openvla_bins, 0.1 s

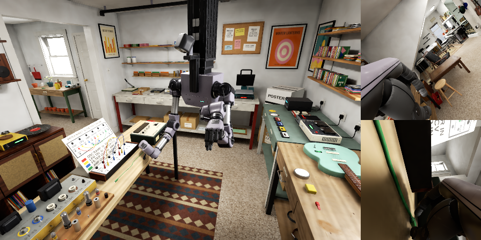R -317 255 1602, 18 27 95, -85 -44 29, 9, tips 15 30 124, 22 63 126, 5 43 74, -11 40 66, -27 38 60. L 133 125 791, -7 99 -10, 33 11 94, 7, tips 15 -31 124, 22 -62 125, 5 -43 74, -11 -40 66, -27 -37 59. Base. Camera 1678, -3 -92 -38

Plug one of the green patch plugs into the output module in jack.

128 128 128 128 128 128 24 128 128 128 128 128 128 128 128 128 128 128 128 128 128 128 128 128 128 128 128 128 18 128 128 128 128 128 128 128 128 128 128 128 128 128 128 128 128 128 128
